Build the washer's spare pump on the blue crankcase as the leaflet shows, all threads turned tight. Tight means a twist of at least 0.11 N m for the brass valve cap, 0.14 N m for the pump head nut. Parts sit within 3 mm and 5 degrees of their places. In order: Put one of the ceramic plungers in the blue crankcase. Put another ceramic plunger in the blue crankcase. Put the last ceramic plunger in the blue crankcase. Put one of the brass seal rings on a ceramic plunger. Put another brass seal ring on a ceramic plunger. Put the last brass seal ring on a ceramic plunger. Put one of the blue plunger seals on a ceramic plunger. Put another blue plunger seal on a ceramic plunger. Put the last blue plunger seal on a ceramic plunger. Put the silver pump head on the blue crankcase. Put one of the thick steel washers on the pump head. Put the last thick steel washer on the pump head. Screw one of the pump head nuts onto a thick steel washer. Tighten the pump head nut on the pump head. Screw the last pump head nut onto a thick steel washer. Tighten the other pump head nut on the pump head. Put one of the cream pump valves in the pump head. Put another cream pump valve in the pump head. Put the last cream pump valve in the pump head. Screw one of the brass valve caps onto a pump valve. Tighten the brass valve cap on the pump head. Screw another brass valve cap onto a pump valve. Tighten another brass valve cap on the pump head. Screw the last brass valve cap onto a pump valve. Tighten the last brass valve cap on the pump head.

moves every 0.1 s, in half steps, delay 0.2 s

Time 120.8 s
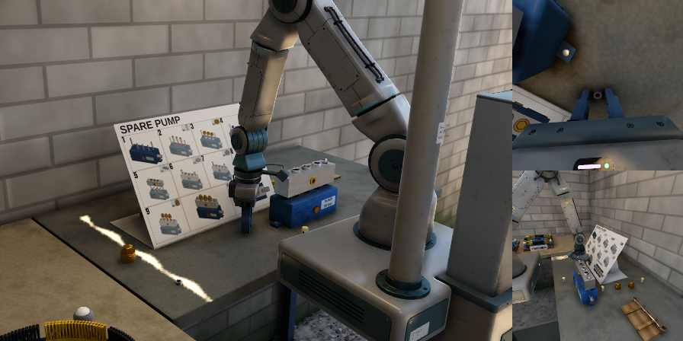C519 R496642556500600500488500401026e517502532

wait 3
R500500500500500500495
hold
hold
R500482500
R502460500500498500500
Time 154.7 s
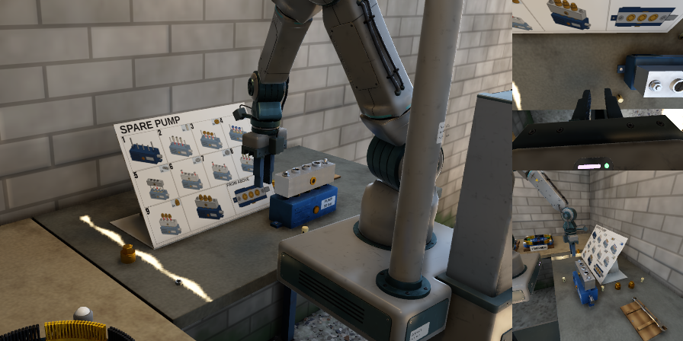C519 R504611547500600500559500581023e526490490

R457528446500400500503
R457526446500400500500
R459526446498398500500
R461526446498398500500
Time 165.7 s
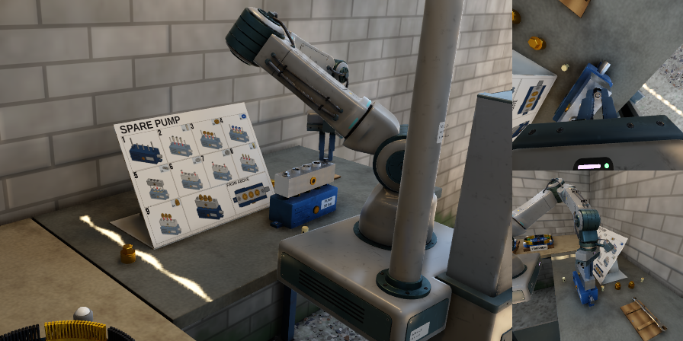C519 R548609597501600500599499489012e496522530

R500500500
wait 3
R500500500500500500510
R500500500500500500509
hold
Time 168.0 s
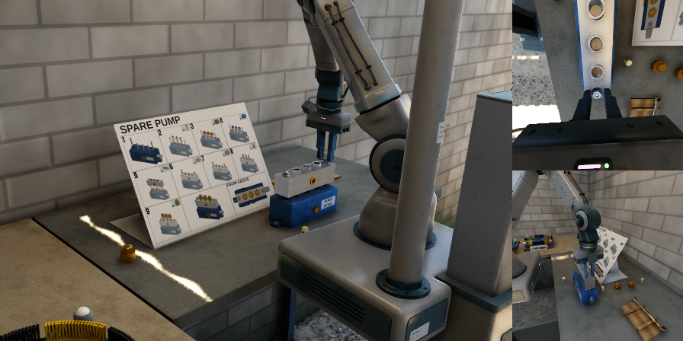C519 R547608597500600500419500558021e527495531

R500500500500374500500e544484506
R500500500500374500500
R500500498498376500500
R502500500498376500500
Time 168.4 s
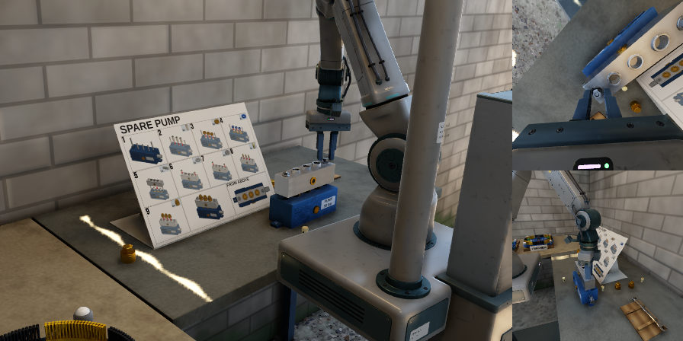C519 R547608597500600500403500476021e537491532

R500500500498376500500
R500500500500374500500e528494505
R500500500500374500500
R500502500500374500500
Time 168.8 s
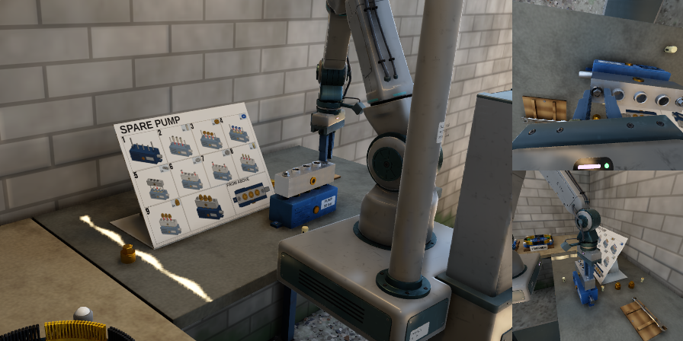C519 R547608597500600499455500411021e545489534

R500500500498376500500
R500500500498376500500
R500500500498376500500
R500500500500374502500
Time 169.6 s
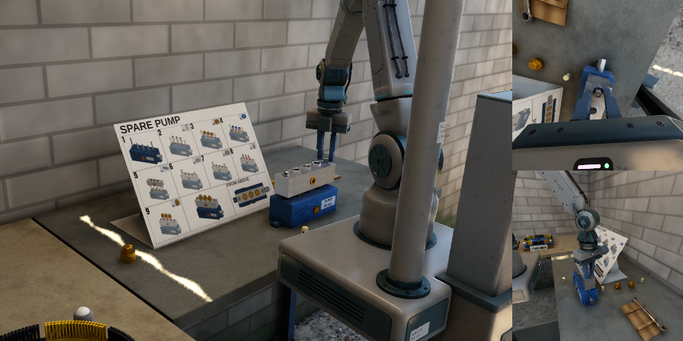C519 R547608597500600500594500466021e556487536

R502500500500490500500
hold
hold
R500500500500502500479
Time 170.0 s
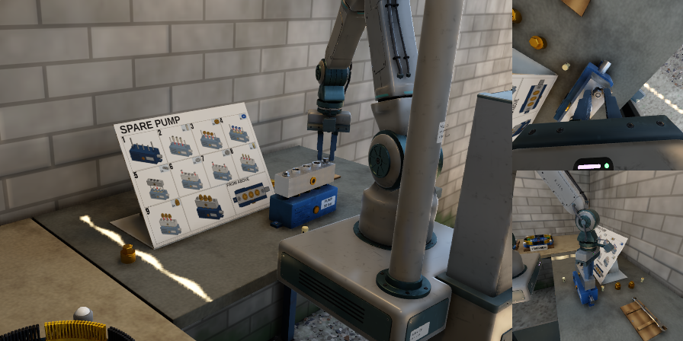C519 R547608597500600500600500490021e557487536

hold
hold
hold
R498500500500508500500
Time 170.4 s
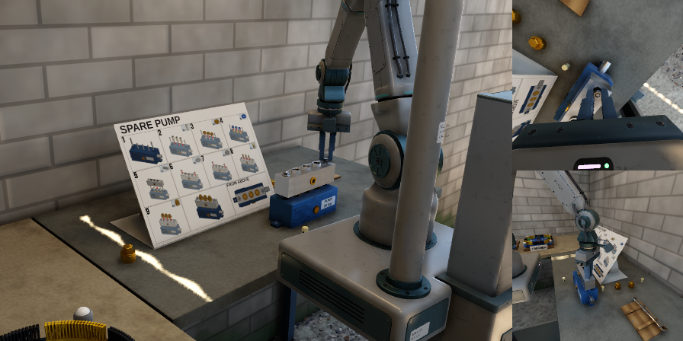C519 R547608597500600500599500489012e557487536

R498500500500542500500
R498500500500580500500
R498500500500608500500
R498500500500620500500
R498500500502626500500
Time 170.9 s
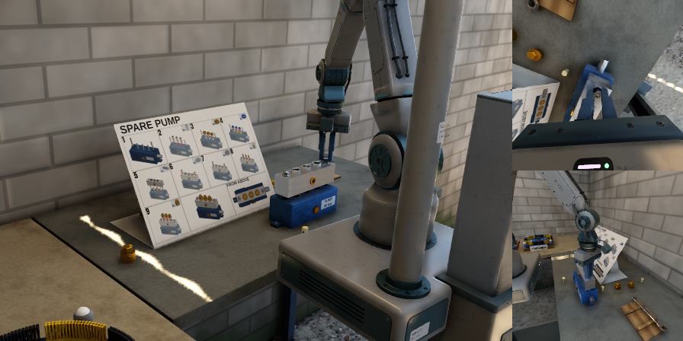C519 R547608597500600500593500464012e556487536

R498500500502618500500
R498500500502590500500e476504495
R498500500500562500500
R498500500500546500500
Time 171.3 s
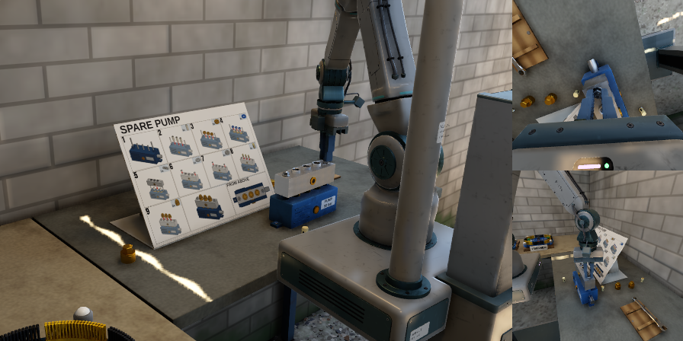C519 R547608597500600500537500407012e552487535

R498500500500542500500
R498500500500540500500
R498500500500548500500
R498498500502576500500
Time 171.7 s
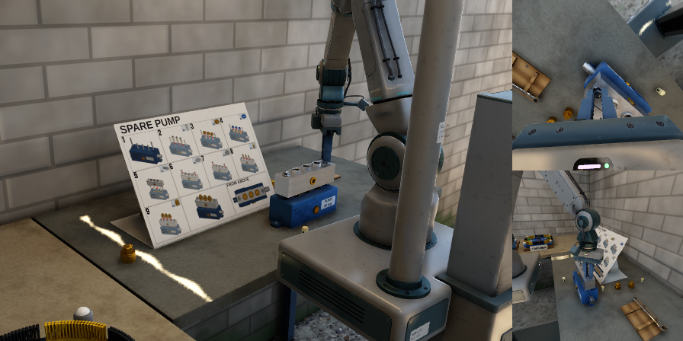C519 R547608597500600500499500400012e548488534

R498498500502604500500
R498498500502622500500e464508494
R498498500502626500500
R498498500502626500500
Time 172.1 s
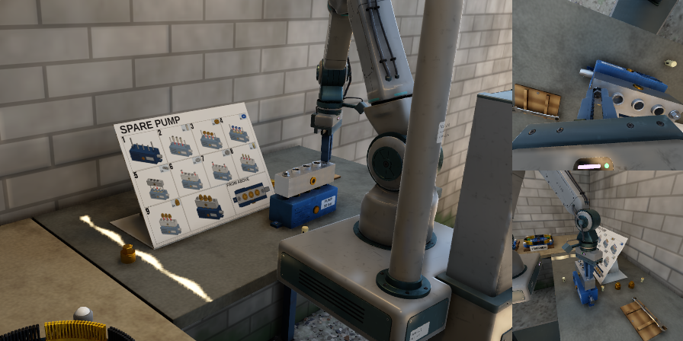C519 R547608597500600500452500412012e545489534

R498498500502624502500
R498498500502624502500e456516492
R498498500502626500500
R498498500502626500500
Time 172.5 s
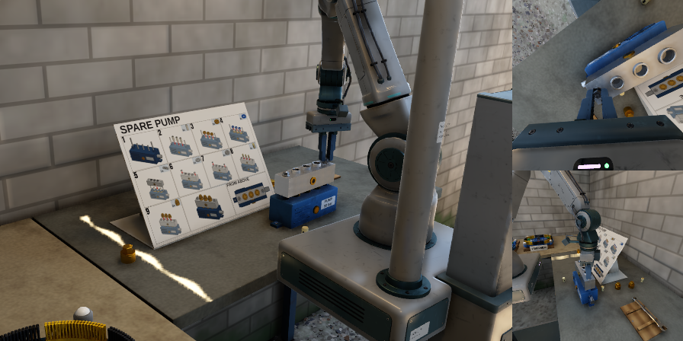C519 R547608597500600499402500480012e538491533

R496496500502626500500
R496496500502624500500
R496496500502624500500e442532493
R496496500502624502500
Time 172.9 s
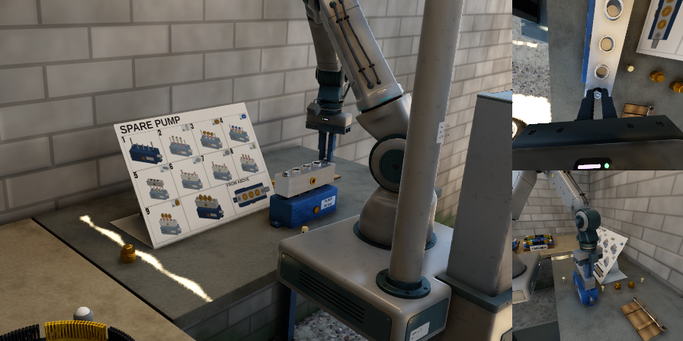C519 R547608597500600500421500562012e528495531

R496496500502626502500
R496496500502626502500e440542495
R496496500502626500500
R496496500502624500500
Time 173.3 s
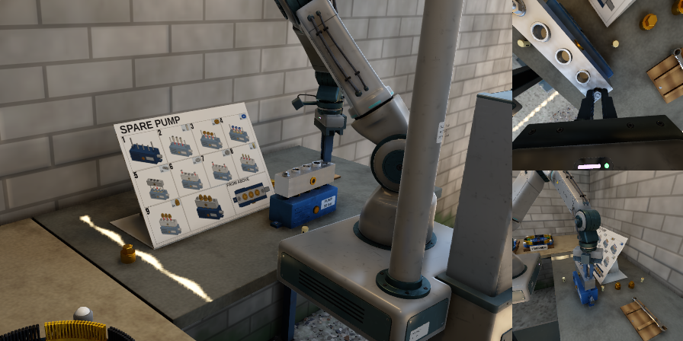C519 R547609597500600500495500600012e517501530

R496496500502624502500
R496496500502624502500e450552498
R496496500502622502500
R494496498502612500500
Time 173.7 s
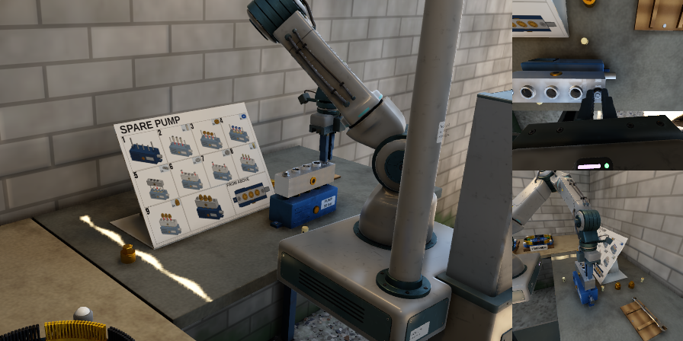C519 R548609597500600499573500569012e505511530

R494496498502594500500
R494496498500556502500
R494496498500522502500
hold
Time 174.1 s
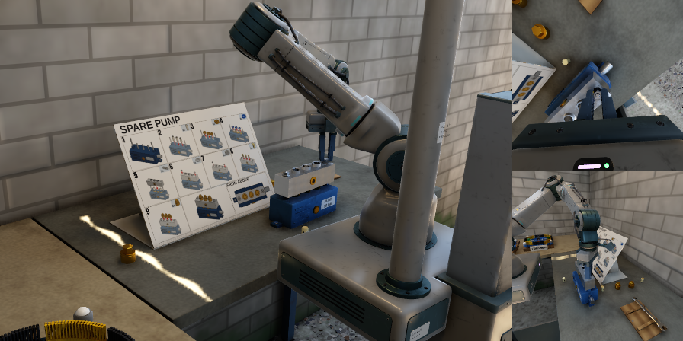C519 R548609597501600500600499499012e497521530

hold
R498500498500500500500
hold
hold
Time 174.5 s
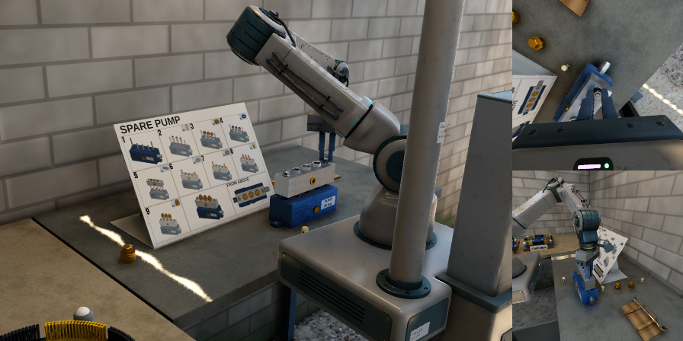C519 R548609597501600500599499489012e497522530

hold
R500500500500500500500
hold
hold
hold
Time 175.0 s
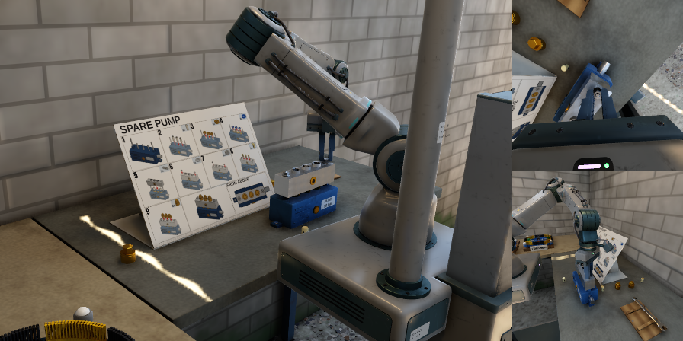C519 R548609597501600500599499488012e496522530

R500500500500500500500
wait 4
R500500500500498500510
R500500500500498500509
hold
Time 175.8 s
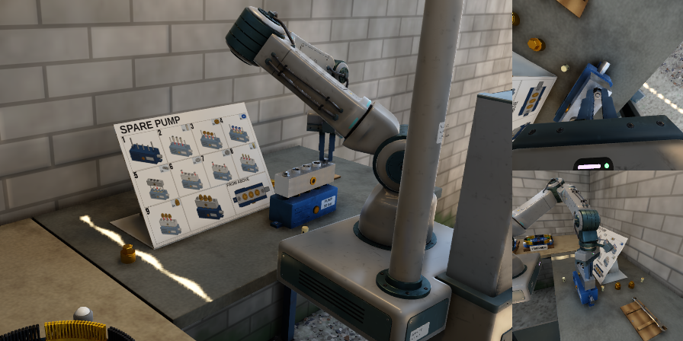C519 R548609597501600500599499487012e496522530

hold
R500500498498476502500
R496496498498438502500
R498496500498404502500
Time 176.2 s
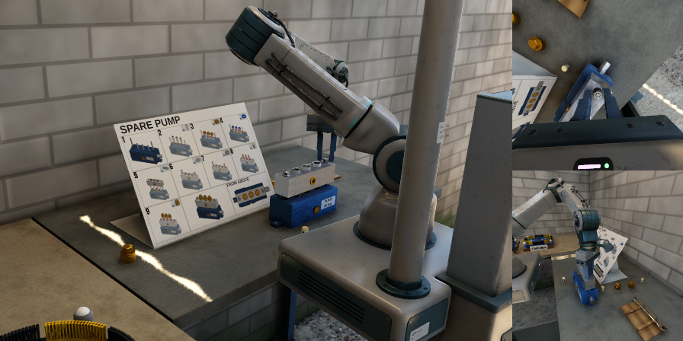C519 R548609597501600501599499488021e496522530

R498498500498386500500e538452496
R500500500498378500500
R500498500500374498500
R502498500500374500500
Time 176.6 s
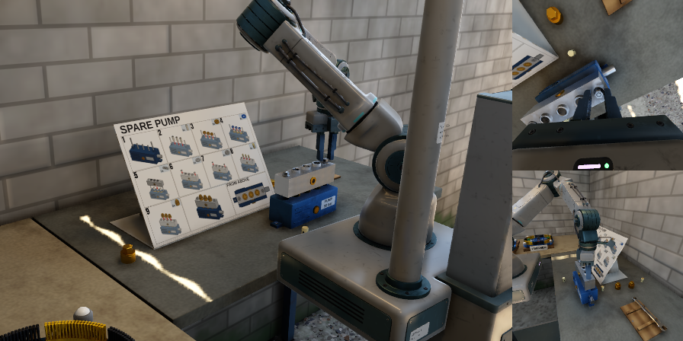C519 R547608597500600500590500543021e503514530

R502500500500376500500e552454502
R502500502498376500500
R500500500498374498500
R500500500498374500500
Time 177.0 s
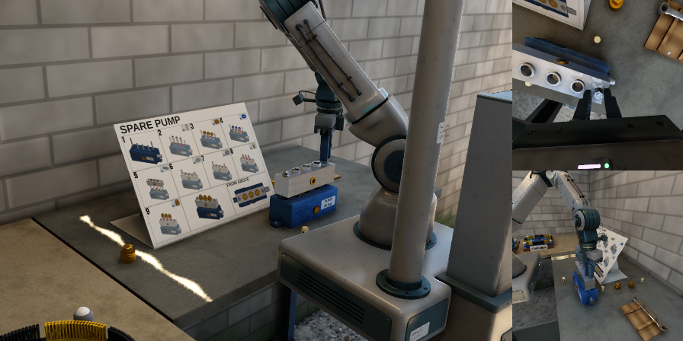C519 R547608597500600500526500597021e513504530

R500500500500376500500
R500500500500376500500e552472504
R500500500498376500500
R500500500498374500500
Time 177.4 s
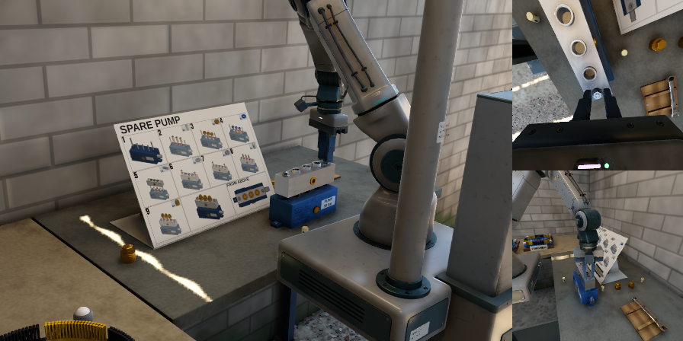C519 R547608597500600500444500583021e525496531

R502500502500374500500
R502500500500376500500
R500500498498376498500e536488504
R500500500498376498500
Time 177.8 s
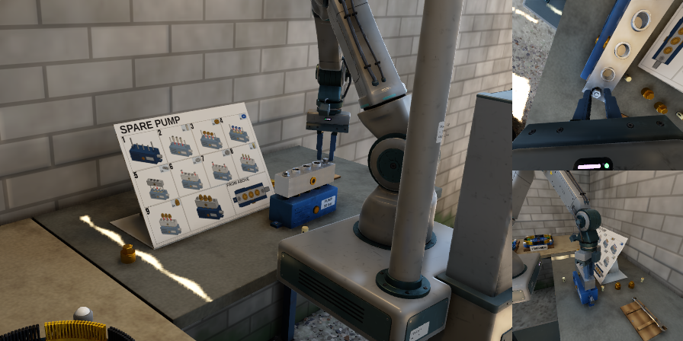C519 R547608597500600500401500510021e535491532

R500502500498374500500
R500500500500376502500
R500500500500376500500e530494505
R500500500500374500500
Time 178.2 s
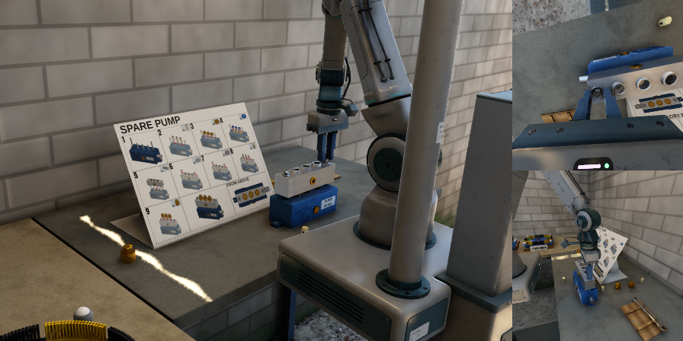C519 R547608597500600500427500431021e543489534

R500502500498374500500
R502500500498376500500
R502500500500376500500
R500500498500374500500e522496503
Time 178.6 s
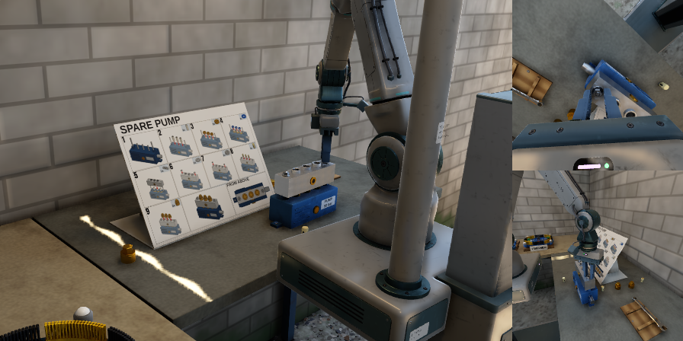C519 R547608597500600500505500400021e549488535

R500500498500374500500
R500500500498382500500
R500500500500394500500
R500500500500422500500
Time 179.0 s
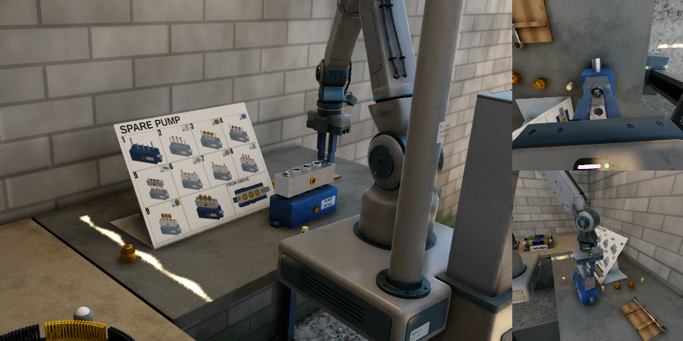C519 R547608597500600500579500439021e554487536

R500500500500460500500
hold
hold
hold
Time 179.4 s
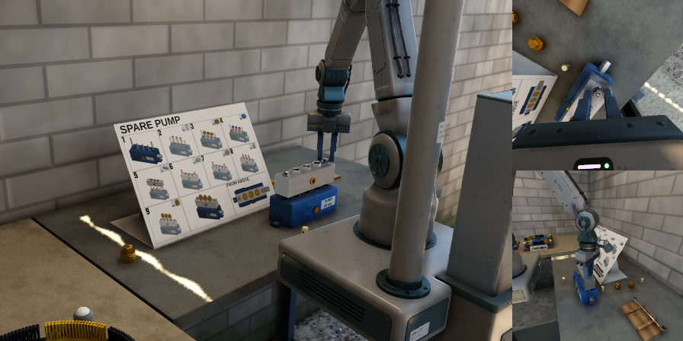C519 R547608597500600500599500489021e558487536

R500500500500500500479
hold
hold
R498500500
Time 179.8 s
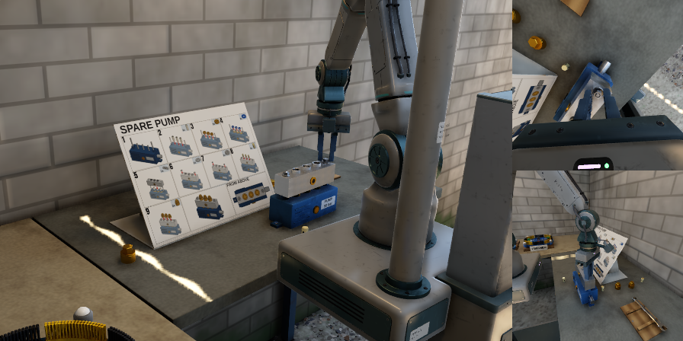C519 R547608597500600500599500490012e558487537

R498500500500506502500
R498500500500540500500
R498500500500578500500
R498500500500606500500
R498500500500618500500e472502493
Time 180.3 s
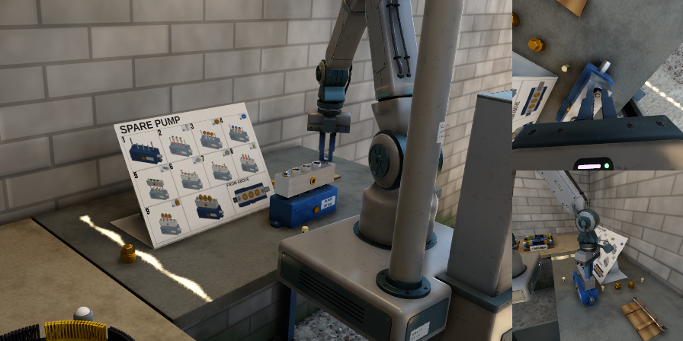C519 R547608597500600500598500480012e557487536

R498500500502624500500
R498500500502626500500
R498500500502626500500
R498500500500626500500
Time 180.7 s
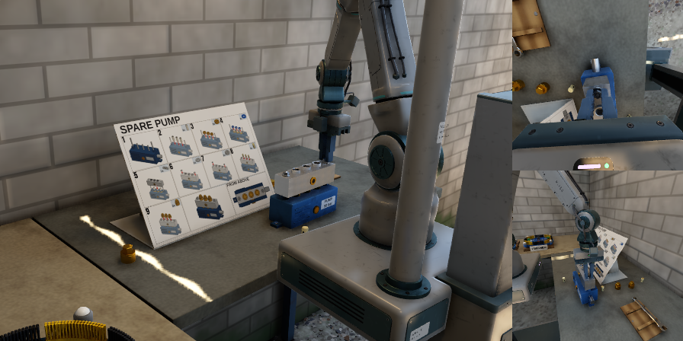C519 R547608597500600500557500418012e552488535

R498500500500626500500e466506494
R498498500502626500500
R498498500502626500500
R498498500502626500500
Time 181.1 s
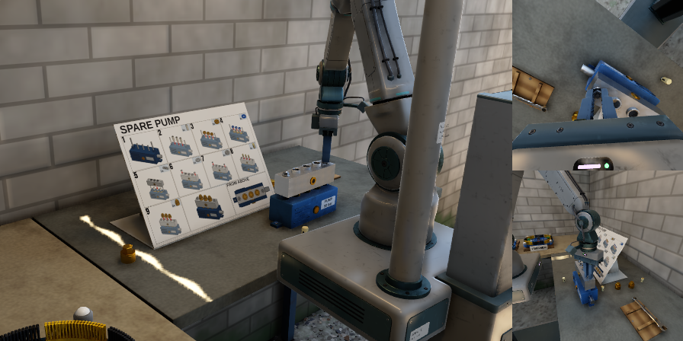C519 R547608597500600499474499403012e547488534

R498498500502626502500
R498498500502620502500e460512494
R498498500502594500500
R498498500500564500500
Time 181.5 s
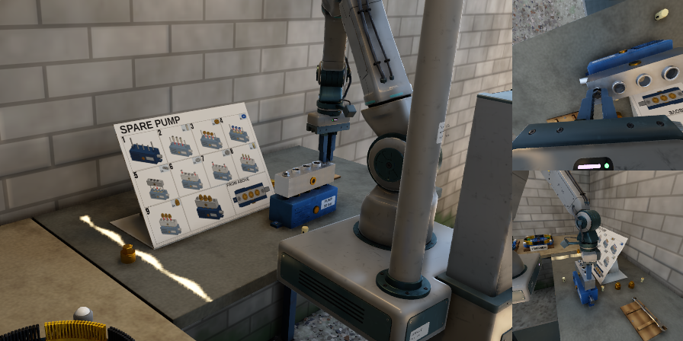C519 R547609597500600499410500457012e541490533

R498498500500546500500
R498498500500540500500
R498498500502540500500
R498498500502546500500
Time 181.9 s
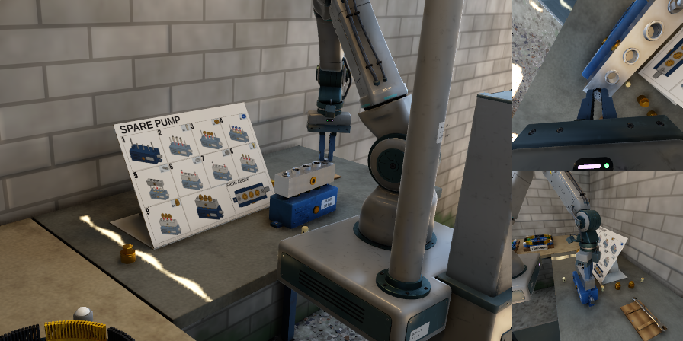C519 R547609597500600499400500509012e535492532

R498498500502572500500
R498496500500602500500
R498496500500620502500e446526495
R498496500502624502500
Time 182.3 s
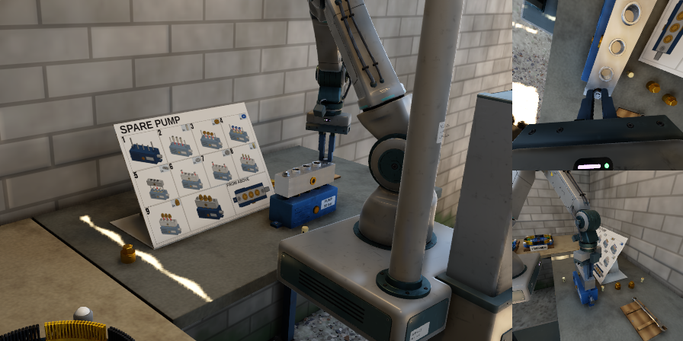C519 R547609597500600500410500543012e531493532

R498496500502626500500
R498496500502626500500
R496496500502626500500
R496496500502624500500e440546495
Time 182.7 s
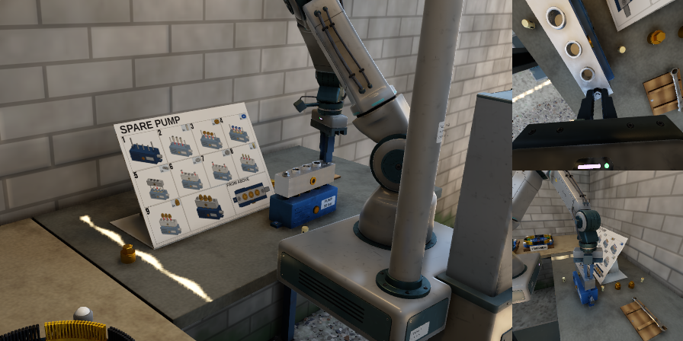C519 R547609597500600500472500596012e520499531

R496496500502624500500
R496496500502624502500
R496496498502626502500e450552498
R494496498502624500500
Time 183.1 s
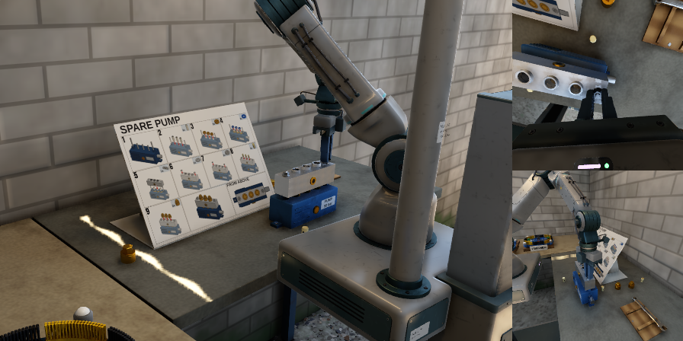C519 R548609597500600499555500584012e508508530

R494496498502612500500
R494496498502594500500
R494496498500558502500
R494496498500524502500
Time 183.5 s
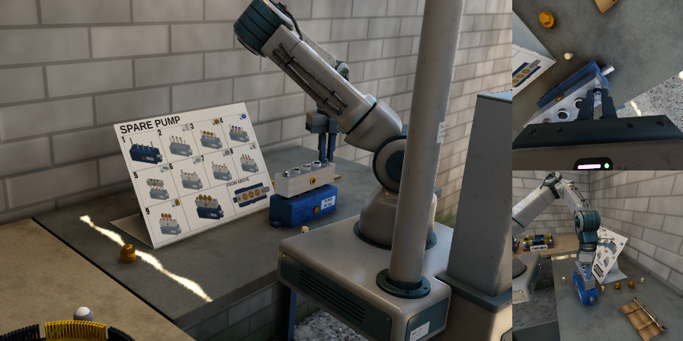C519 R548609597501600500599499516012e499518530

hold
R494496498500500502500
hold
R498500500500500500500
